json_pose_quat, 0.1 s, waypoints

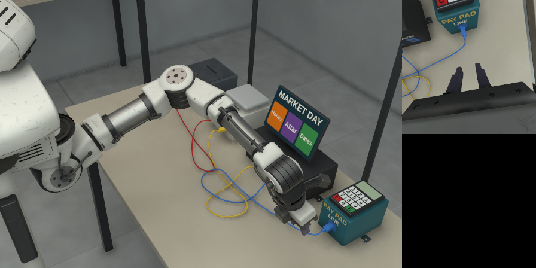R 714 -369 120, 35 0 -94, -2 -100 0, 30. Base. Camera 99 -895 1006, 42 67 -61, 85 -53 0
{"arm": {"position": [0.714, -0.369, 0.120], "rotation": [0.001, 0.984, -0.008, 0.180], "gripper": 0.030}, "base": [0.000, 0.000, 0.000]}

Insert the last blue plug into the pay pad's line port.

{"done": true}
